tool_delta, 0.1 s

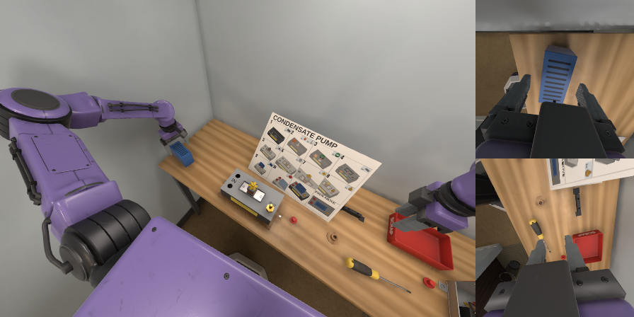R 445 439 127, 0 100 1, 60 -1 80, 38. L -294 590 519, 0 100 0, 71 0 71, 87. Base. Camera 689, 0 80 60, 100 0 0

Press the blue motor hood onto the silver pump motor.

L500500521501501499500 B500500500
